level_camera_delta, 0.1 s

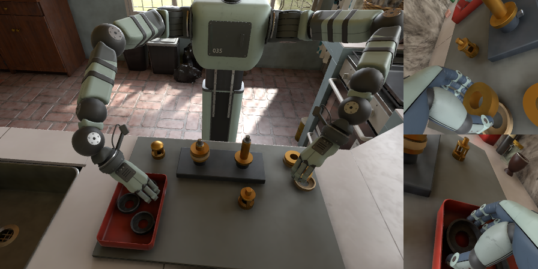R -146 575 396, 17 96 22, 79 0 -62, 56, tips 12 5 105, 18 73 105, 3 74 105, -11 67 102. L 288 541 429, 0 100 0, 81 0 58, 46, tips 13 -11 105, 18 -71 105, 3 -69 105, -11 -64 102. Base. Camera 610, 1 69 73, 100 -1 0

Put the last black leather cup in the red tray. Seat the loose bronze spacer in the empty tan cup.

R499470502500500501505t500498500i500503500m500504500r500504500 L511500500500518500485t502480497i500513499m500506500r500500500 B500500500
